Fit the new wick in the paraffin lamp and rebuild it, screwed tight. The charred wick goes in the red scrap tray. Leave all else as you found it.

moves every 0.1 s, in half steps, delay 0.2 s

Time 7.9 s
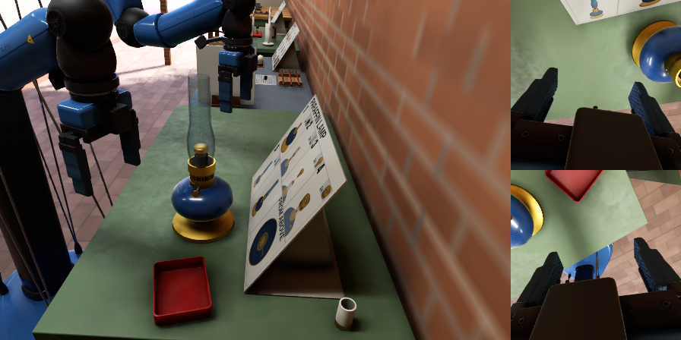C530 R444577373500600500460500408094e375543404 L490577463500600500460500408094e422540499

hold
R496504516501496493500 L489502500496504496500
R491512541502488483500 L473504499486510489500
R482522571502478472500 L449506499474518481500
R476528598502472463500 L428506501467526471500
R471530613500472459500 L419506501462528464500
R468532615500472459500 L418504499462530461500
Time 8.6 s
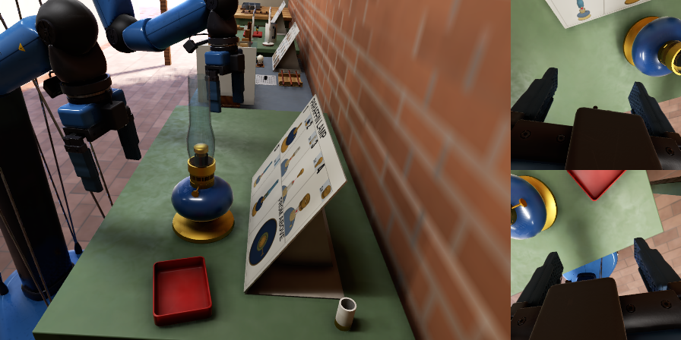C530 R442581384515599502471507404094e365547410 L482579462510598486450492414094e412545504

R471534615497472459500 L419504498464528460500
R473534613496474458500 L422506495463526457500
R475532611495474456500 L424504496466524454500
R473530610492474456500 L422502498469522454500
R477524591492478462500 L435500499476518461500
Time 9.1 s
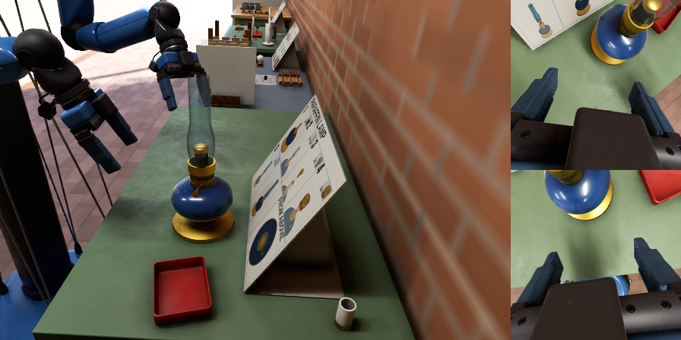C530 R435590416550586508500509400094e330550422 L460580462535578448426490434094e373550524

R483516564494484472500 L455500501484510474500
R492510534497492483500 L477502501491504486500
R500506511500496492500 L494504500
hold
R501502501
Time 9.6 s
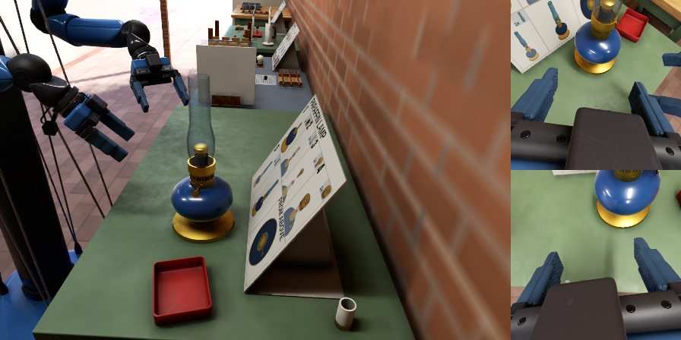C530 R430594434570571511516500401094e311546415 L447580462546558433417500444094e348542535

hold
hold
hold
B500499501
B503492506
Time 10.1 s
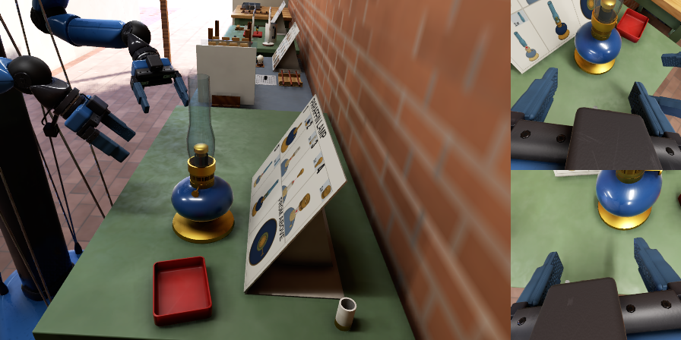C530 R430595434570570512517500401094e311546415 L447580462546558433417500444094e348542535

R501500499 B507481516
L500500494 B512469527
B516459536
B519450542
B521444547
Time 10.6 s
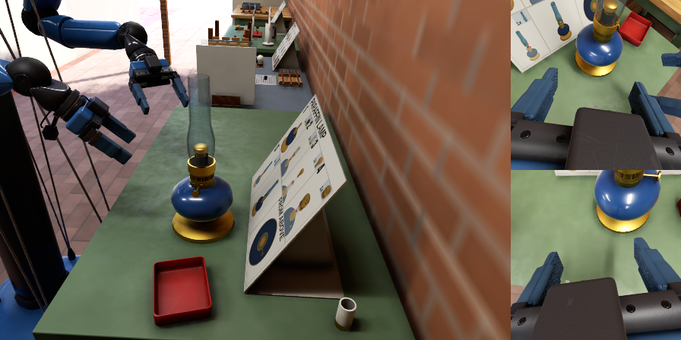C530 R433594430569571516523499403094e313546406 L448580460550557435421500439094e345542527

B523442550
B523444550
B521448547
B518454541
L500500506499500499500 B515461533
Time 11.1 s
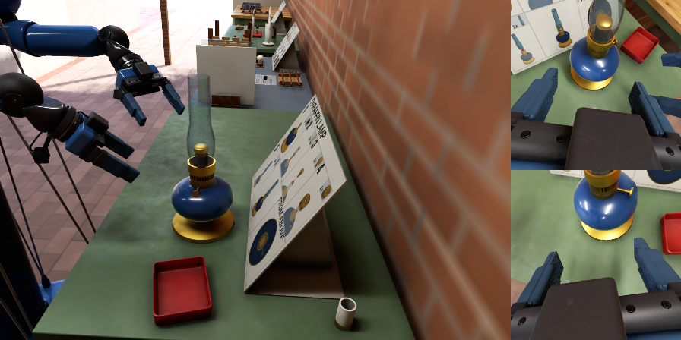C530 R440595412565570529540500408094e326546369 L449580444561558446433500425094e336542494

B510472524
B505484514
hold
hold
hold
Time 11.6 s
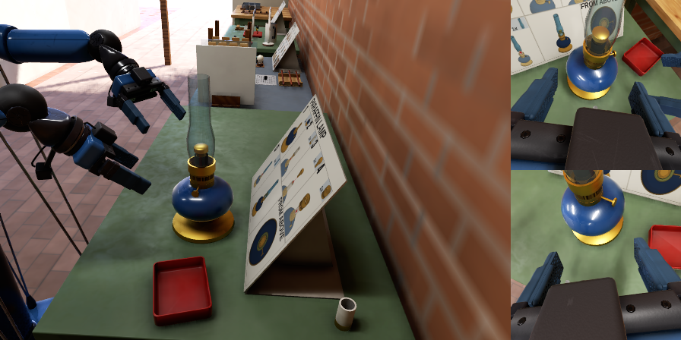C530 R445595404562570535548501413094e338546348 L452580437566558452441500419094e333542474

hold
hold
hold
L514502485
L526506478
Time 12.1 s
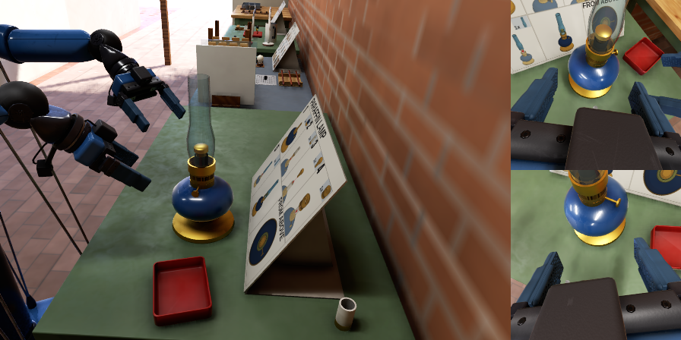C530 R445595406562570534548500412094e338546349 L451580438566557451441500419094e333542474

L542510468500502500500
L554514460
L560516454500502500500
L559516452
L557514452
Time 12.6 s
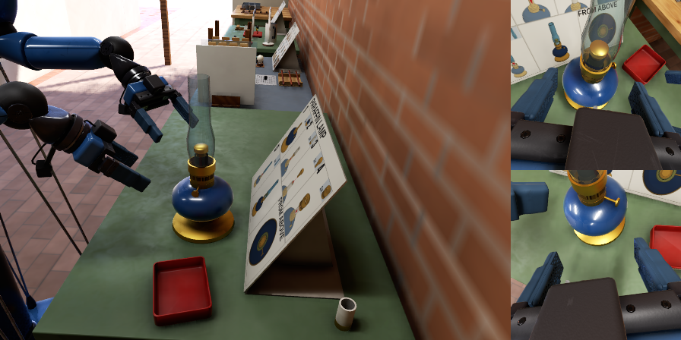C530 R445595406562570534548500412094e338546348 L462583430566557451440500420094e343546476

L553512456
L540510469500502500500
L526506481
L511502491
hold
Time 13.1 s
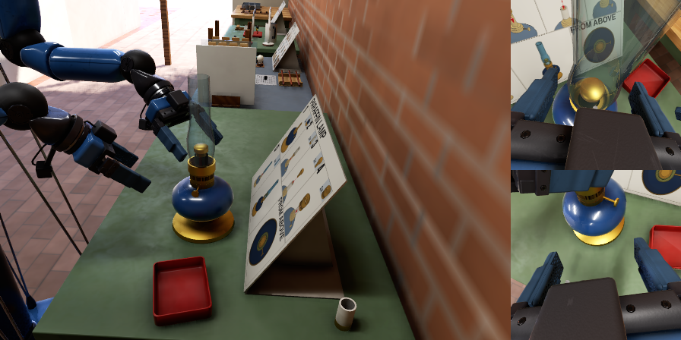C530 R445595405562570534548500412094e338546348 L475587418565557450439500421094e361550474

hold
L500500500500500500460
L500500500500500500460
L500500500500500500460
hold
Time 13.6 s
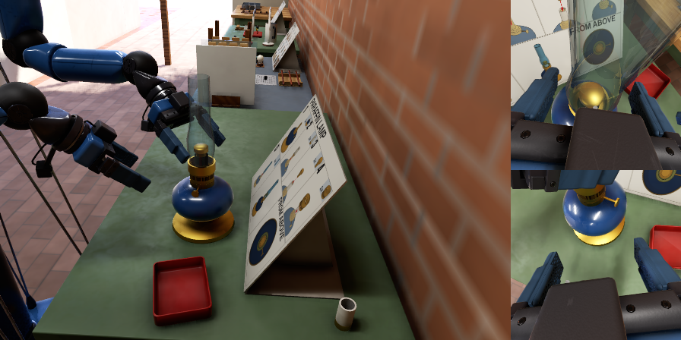C530 R445595406562570534548500412094e338546348 L476587418565557450439500421094e363550474

hold
L500498500500500500469
hold
hold
hold
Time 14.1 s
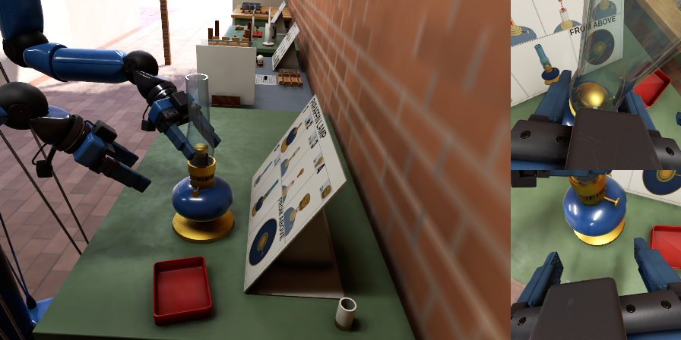C530 R445595406562570534548500412094e338546348 L476586418565557450439500421061e363550474

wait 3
L499486499
L499468499
L500444500
L500432500
L500444500
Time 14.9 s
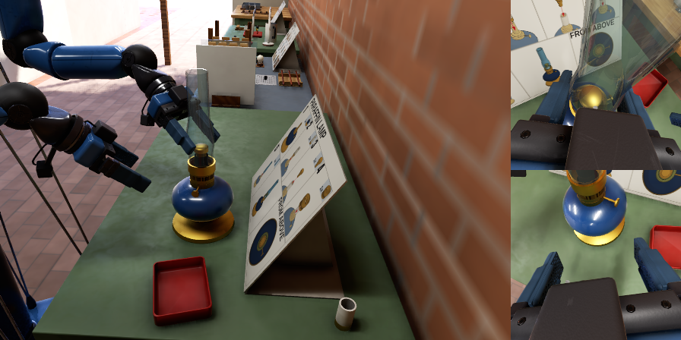C530 R445595406562570534548500412094e338546348 L476582418565558450439500421060e362550474

L500464500
L500482500
hold
hold
L496498524500488503500
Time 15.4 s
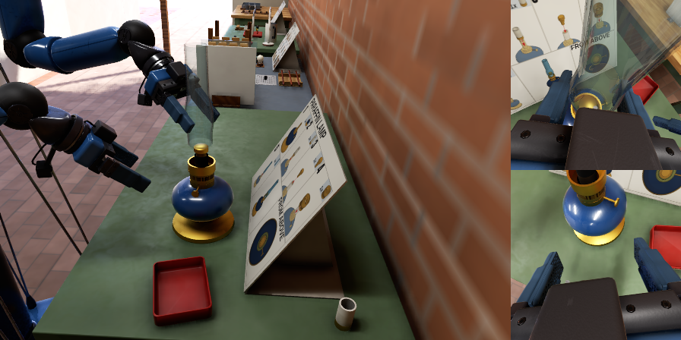C530 R445595406562570534548500412094e338546348 L476571418565558450439500421060e363550473

L492498555502476504500
L487518584503466503500
L486546599503460503500
L489570599501462501500
L492588587501468499500
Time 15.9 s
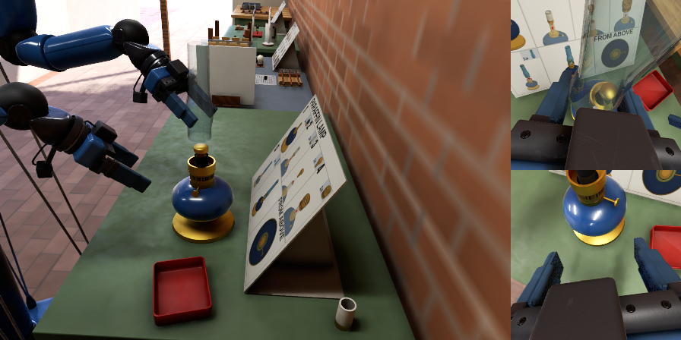C530 R445595405562570534548500412094e338546348 L474574431572560464456500410060e358550475

L495600572501472499500
L496608562501474499500
L499612554500474497500
L498610545500474497500
L499592533500478497500
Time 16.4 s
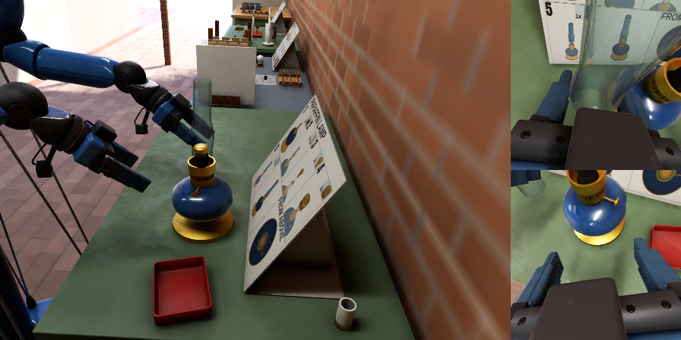C530 R445595406562570534548500412094e338546348 L473600452579559486482500402060e349548474

L501574520500482497500
L499556510500486497500
L499542501
L499528499
L500518500500500500528
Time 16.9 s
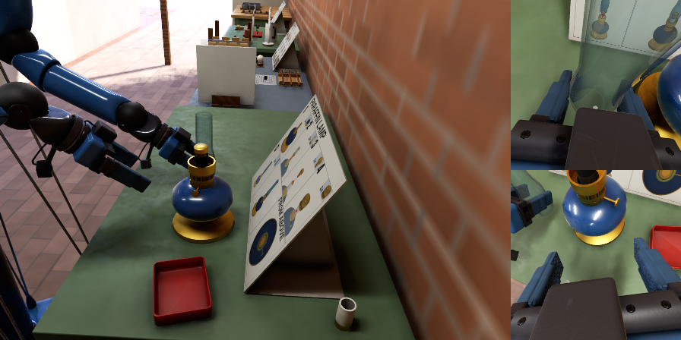C530 R445595406562570534548500412094e338546348 L473622459582557500500500400060e356549474

L499510501
hold
L499502499
hold
L500500500
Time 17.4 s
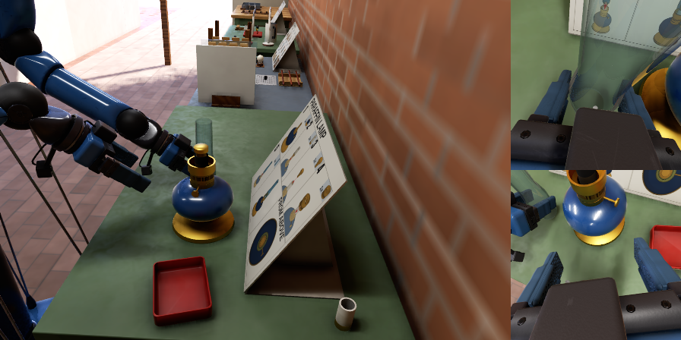C530 R445595406562570534548500412094e338546348 L473625459582557500500500400069e358550473

hold
hold
hold
hold
hold
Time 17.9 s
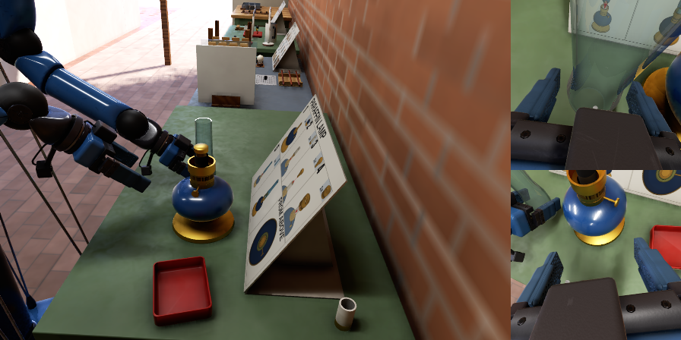C530 R445595406562570534548500412094e338546348 L473625459582557500500500400088e358550473

L500498503
hold
hold
R500498500501502501500 L496500499
R506496497509514511500 L483496500
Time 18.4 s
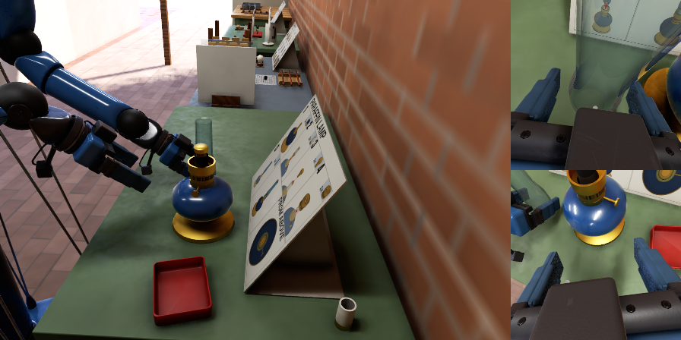C530 R445595406562570534548500412094e338546348 L473625459582557500500500400088e358550473

R511494494519530524486 L467492499
R517490491529550539500 L448488500
R521488490537566549500 L435484496500502500500
R525486491537576551500 L443478476501512501500
R525486494534580551500 L460468452503522503460
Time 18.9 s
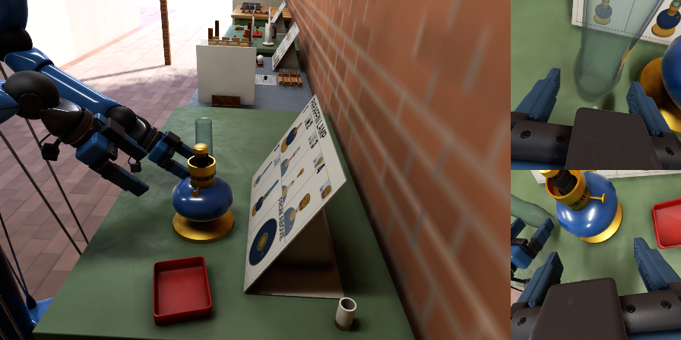C530 R448593404555578531519524405094e342547351 L464623459582557500500500400088e351548475

R527486498530582550500 L475456424503532503460
R530488501527582547500 L487448406503538503460
R530488506521580542500 L503448407499540501500
R527488509517576538500 L515452415496540502500
R527488515514580535500 L519458430496534499466
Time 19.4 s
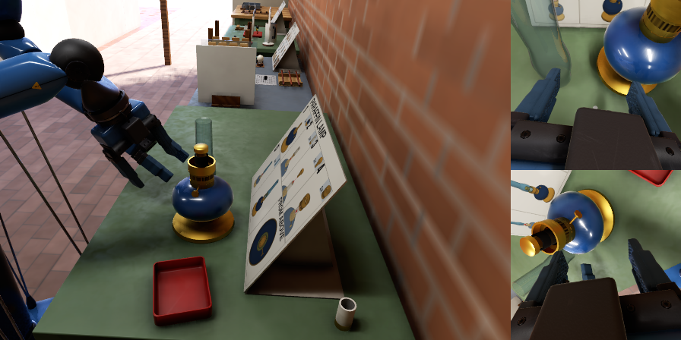C530 R455590403535591521436540434080e359551360 L456612442578559480474502403081e343545483

R533486520511586535500 L516468449497526497500
R538484530507592534500 L511480471497516497500
R542484537502594532500 L505492489
R544486544499594530500
R542486548495592526500
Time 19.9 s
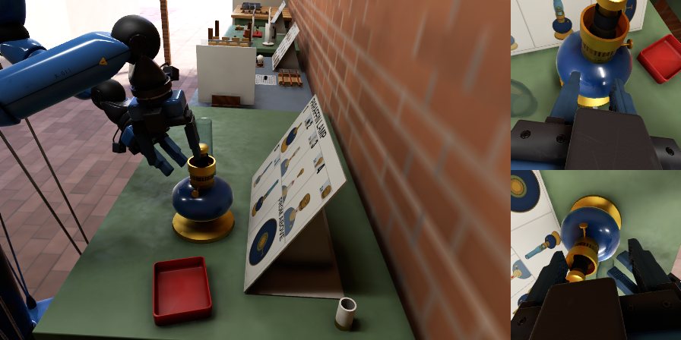C530 R464586409516598510401515508080e381549370 L459604428572558461453500412040e347546482

R537488543493576519500
R525490532495552511500
R513494518497530506500
hold
hold
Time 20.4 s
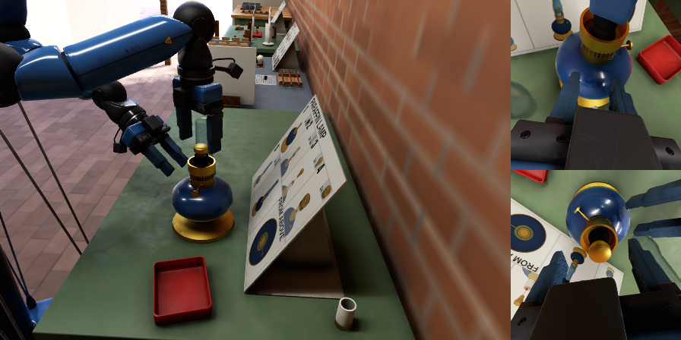C530 R474583419500600500427500569080e403540382 L459604428572558461452500412040e347546481

hold
R500502500
R500512503 L503504500
R500524503 L507508498
R499538501 L510512495
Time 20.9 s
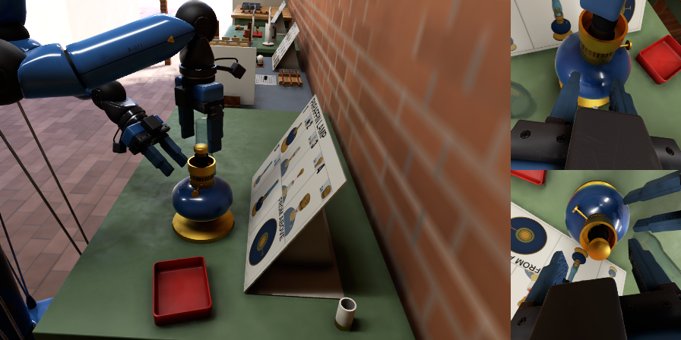C530 R474584420500600500429500570080e404539383 L459604428572558461452500412040e347546481

R499548501 L511516494
R499552501500498500500 L511518494
R499550501 L513516495
R499538501 L510512495
R500522500 L506508497
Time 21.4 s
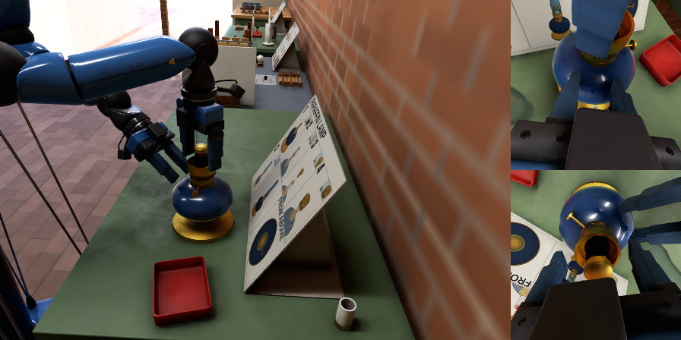C530 R474596420500600500428500570080e403540383 L462608427572557461452500412040e350548480

R500510500
hold
hold
R503498500500500500467
hold
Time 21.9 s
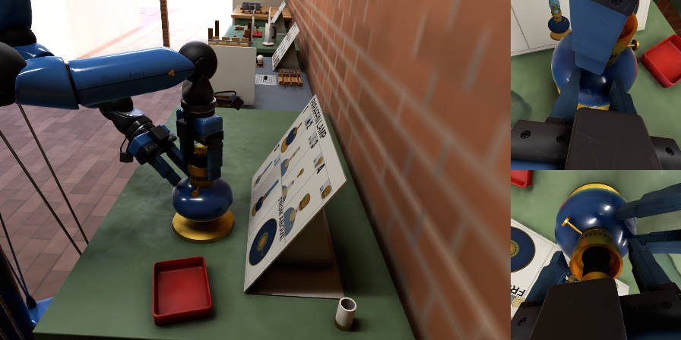C530 R473600420500600500428500569080e403540383 L463609426572557461452500412040e352548479

hold
hold
hold
hold
hold
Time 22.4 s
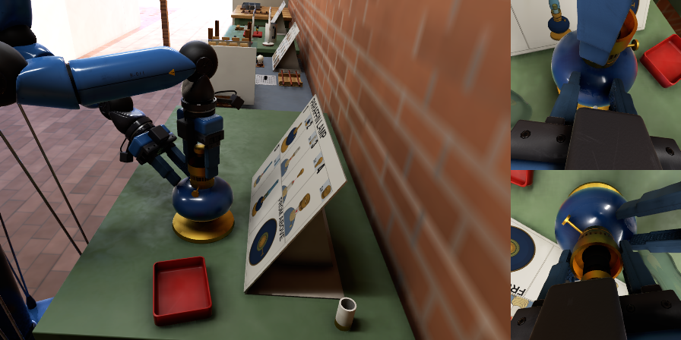C530 R474600421500600500428500569059e403540383 L463609426572557461452500412040e352548479

hold
R501500499500478500500 L501504499
R501500499500450500500
R501500499500424500500
R500500500500406500500
R500500500500398500500
R500500500500396500500
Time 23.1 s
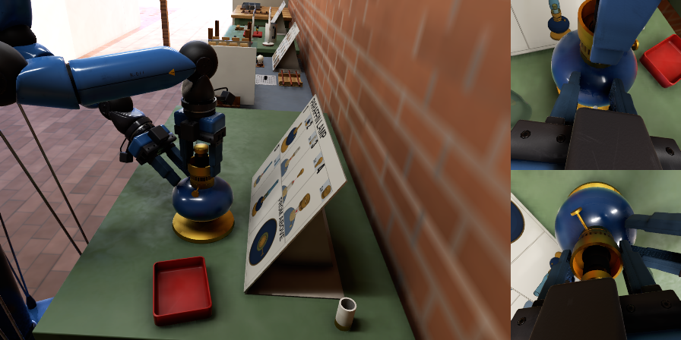C530 R474600420500600500406500534059e403540383 L463609426572557461452500412040e352548479

R500500500500396500500 L504504498
R500500500500398500500
R499500499500398500500
R499500499500398500500
R499500499500398500500
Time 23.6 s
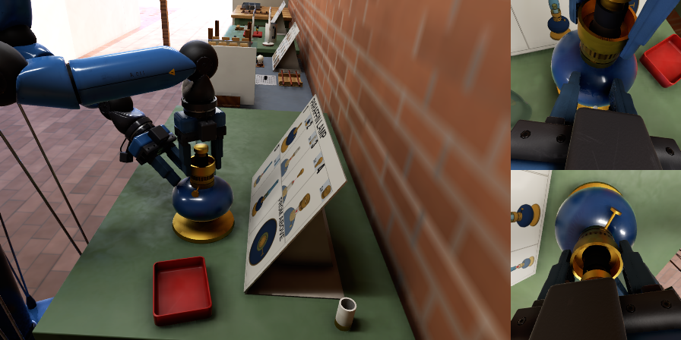C530 R474600421500600500419500441059e403540383 L463609426572557461452500412040e352548479

R499500499500398500500
R499500499500396500500
R499500499500396500500
R499500499500398500500
R497500497500398500500
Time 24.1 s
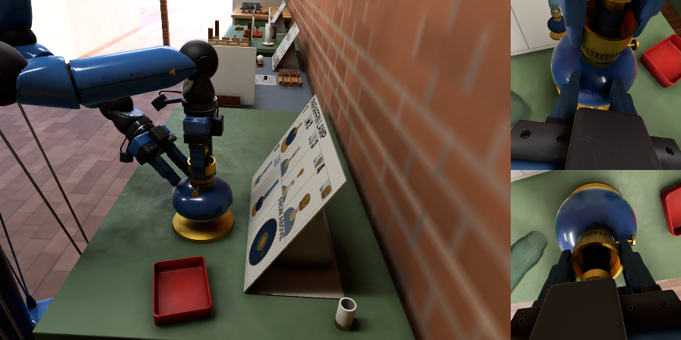C530 R474600421500600500504500400059e403540383 L463609426572557461452500412040e352548479

R497500497500398500500
R497500497499398501500
R498500496499398501500
R498500496500398500500 L503502500
R498500496500398500500
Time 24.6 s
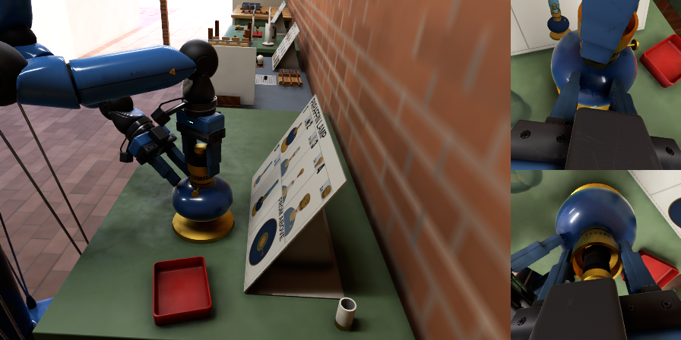C530 R474599421500600501584500446059e403540383 L463609426572557461452500412040e352548479

R498500496499398499500
R498500496499398499500
R500500497499396499500
R501500496499396499500
R501500496500398500500
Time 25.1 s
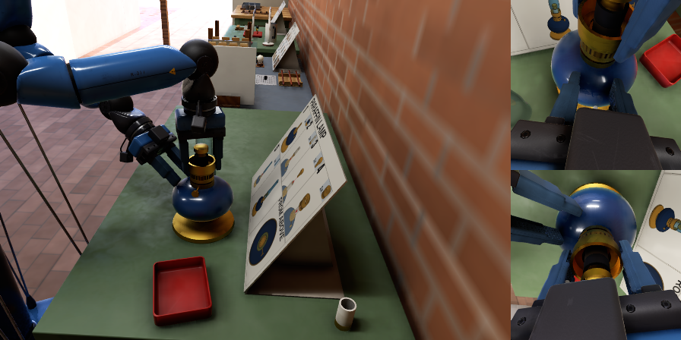C530 R474599421500600501592500540059e403540383 L463609426572558461452500412040e352548479

R501500496500398500500
R501500496500398500500
R500500497501398499500
R500500497501406499511
R501500499500440500500
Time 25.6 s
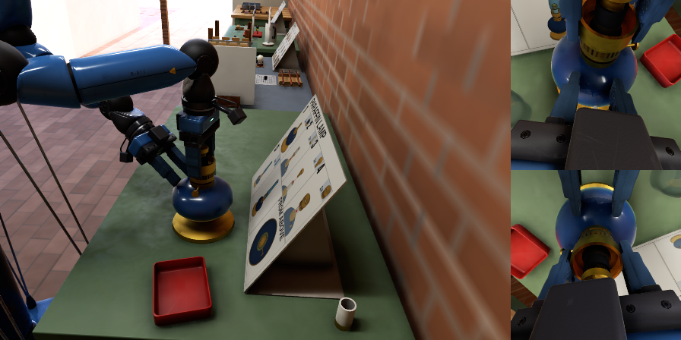C530 R473599421500600500519500598059e403540383 L463609426572557461452500412040e352548479

hold
hold
hold
R501500499
R501500499500508500500
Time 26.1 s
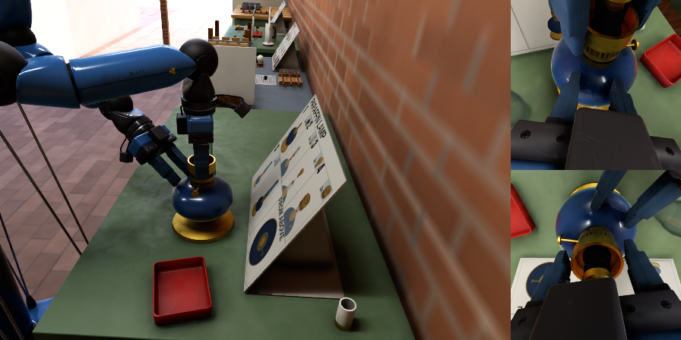C530 R474599420500600500483500599070e403540383 L463609426572558461452500412040e352548479

R500500500500544500500
R500500500500584500500
R500500500500600500500
R501500499500604500500
R503500500500606500500
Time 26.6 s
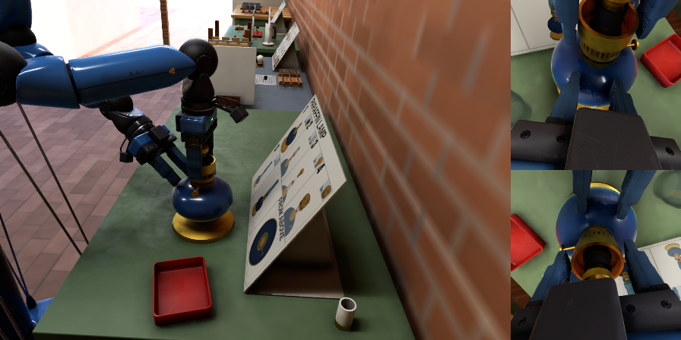C530 R473599420500600500525500597070e403540383 L463609426572558461452500412040e352548479

R501500501500604500500
R500500500500604500500
R500500500500604500500
R501500499500604500500
R501500499500606500500
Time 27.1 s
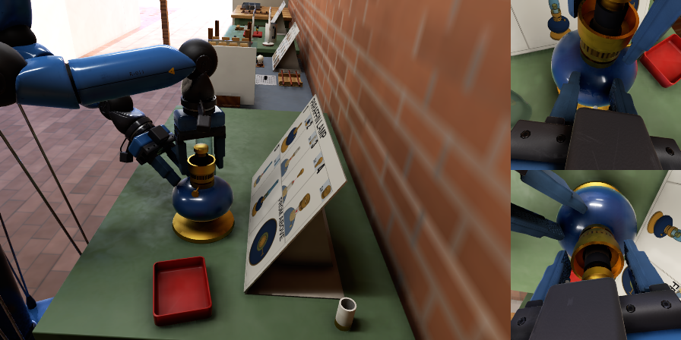C530 R473599420500600500595500532070e403540383 L463609426572558461452500412040e352548479

R501500499500606500500
R501500501500604500500
R501500501501604501500
R500500500501604501500
R501500499500604500500
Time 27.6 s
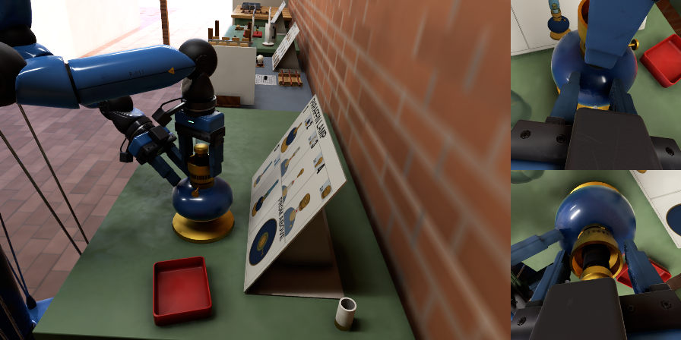C530 R474599421500600500578500438070e403540383 L463609426572558461452500412040e352548479

R501500499500604500500
R500500500500604500500
R500500500500606500500
R500500500500606500500
R501500499501596501500
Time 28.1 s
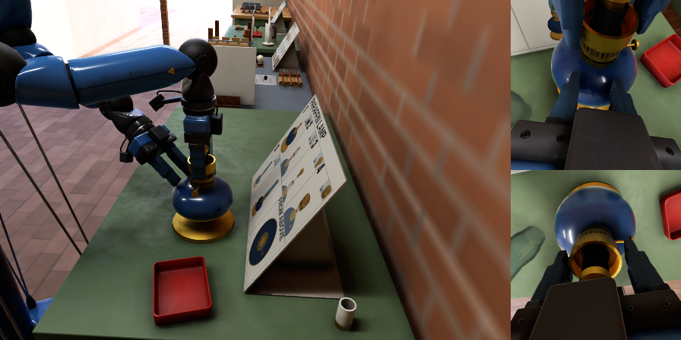C530 R473599420500600500491500400070e403540383 L463609426572558461452500412040e352548479

R501502499501560501500
hold
R501500501
R501500501500500500477
hold
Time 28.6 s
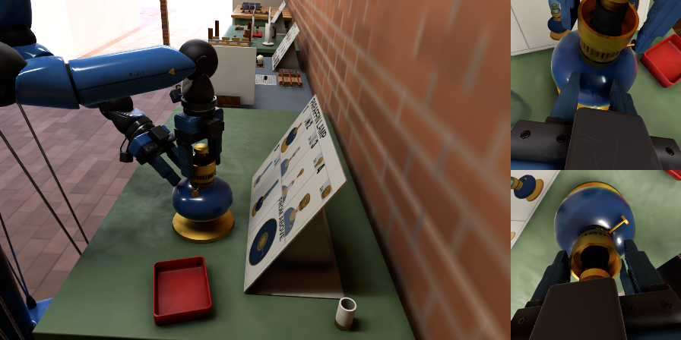C530 R474599420500600500438500421070e403540383 L463609426572558461452500412040e352548479

hold
hold
hold
hold
hold
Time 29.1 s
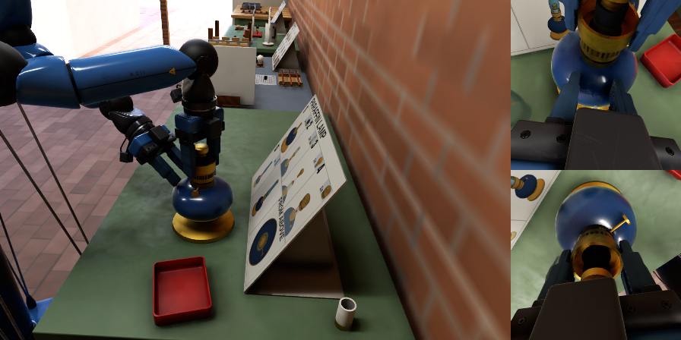C530 R474599421500600501438500421059e403540383 L463609426572558461452500412040e352548479

hold
R500500497500456500500
R500498497500412500500
R500498497500396500500
R500498497500394500500
R500498497500394500500
R500498497500394500500
